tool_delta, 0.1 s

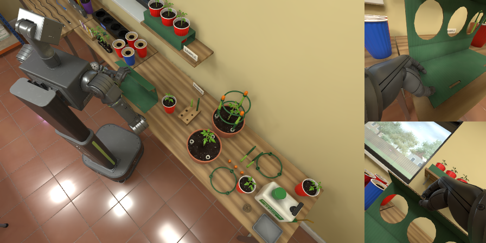R -338 1133 922, 35 61 71, 27 -79 54, 0, tips 14 34 104, 17 46 104, 4 45 105, -11 42 102, -23 42 92. L -429 1317 964, 43 71 -55, -80 1 -60, 25, tips 13 -14 104, 12 -66 106, 5 -37 62, -8 -34 55, -18 -33 50. Base. Camera 2091, 2 90 44, 100 -3 0

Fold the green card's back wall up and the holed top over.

R520438462481503498500t501517493i500494498m500494497r500499500l500500500 L493502509499499499504t483501498i496494500m500500500r499500500l500500500 B500500500
